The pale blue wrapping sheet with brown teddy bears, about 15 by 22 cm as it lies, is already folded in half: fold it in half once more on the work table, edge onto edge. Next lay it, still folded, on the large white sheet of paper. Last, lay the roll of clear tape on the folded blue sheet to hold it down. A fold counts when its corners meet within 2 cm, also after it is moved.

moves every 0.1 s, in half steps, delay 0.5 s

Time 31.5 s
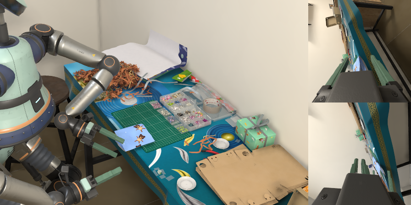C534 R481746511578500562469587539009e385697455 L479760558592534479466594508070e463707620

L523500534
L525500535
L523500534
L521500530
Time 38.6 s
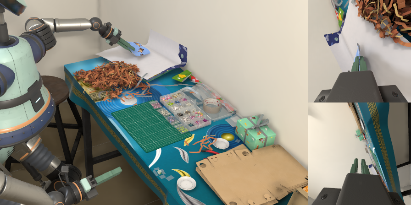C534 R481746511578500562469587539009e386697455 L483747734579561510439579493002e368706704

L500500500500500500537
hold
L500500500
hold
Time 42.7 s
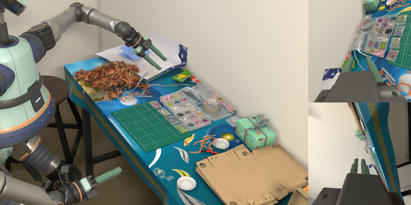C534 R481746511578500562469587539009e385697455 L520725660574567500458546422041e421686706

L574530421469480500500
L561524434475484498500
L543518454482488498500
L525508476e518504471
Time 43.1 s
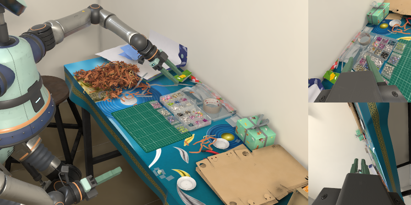C534 R481746511578500562469587539009e385697455 L538731640574567496472525407041e443683692

L509502494496498500500e505496492
hold
L499500502500500500500
L503502499
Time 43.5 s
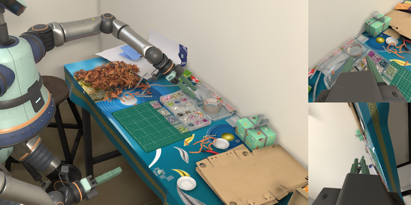C534 R481746511578500562469587539009e385697455 L554738622575566492486503401041e458688673

L523510498
L544524497
L558534499
L559534497
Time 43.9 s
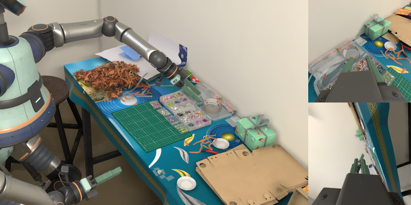C534 R481746511578500562469587539009e386697455 L556738620575566491489500401041e459687672

L549536498
L537538498
L526536500
L517532499
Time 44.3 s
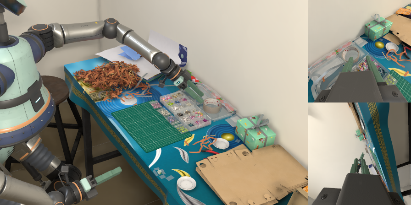C534 R481746511578500562469587539009e386697455 L561741620575566491488500401041e461689668

L507520500
hold
hold
L500500500500500500496
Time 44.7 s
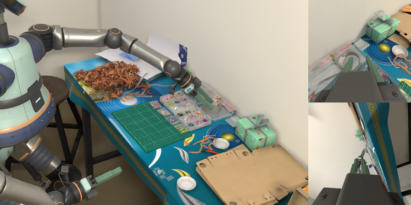C534 R481746511578500562469587539009e386697455 L572749620575566491488500401041e465695656

hold
L500500500500500500496
hold
L500500500500500500496
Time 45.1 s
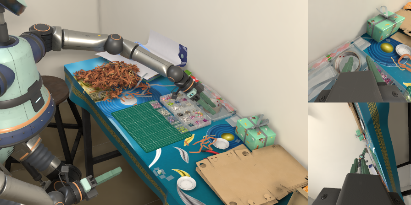C534 R481746511578500562469587539009e386697455 L574753619575566491488500401041e465698652

hold
L500500500500500500496
hold
L500500500500500500496
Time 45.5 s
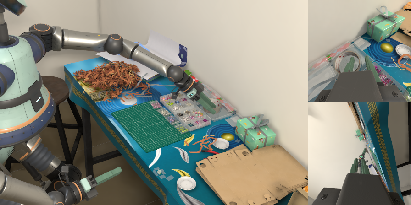C534 R481746511578500562469587539009e386697455 L574753619575566491488500401032e465698652

hold
L500500500500500500496
hold
L500500500500500500496
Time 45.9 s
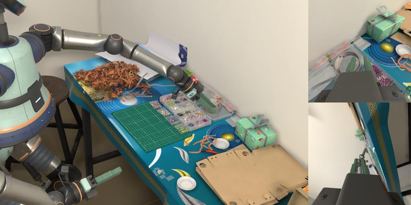C534 R481746511578500562469587539009e386697455 L574753619575566491488500401024e465698652

hold
L500500500500500500497
hold
L500500500500500500497
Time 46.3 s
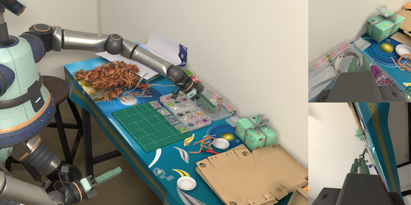C534 R481746511578500562469587539009e386697455 L574753619575566491488500401017e465698652

hold
hold
hold
L500494500
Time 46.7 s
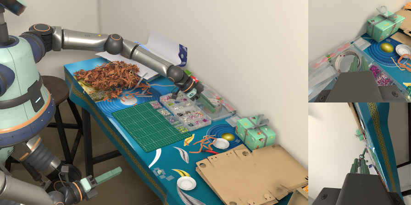C534 R481746511578500562469587539009e386697455 L574753619575566491488500401010e465698652

L500468500
L501436503
L496412510e499448528
L487400520500498500500
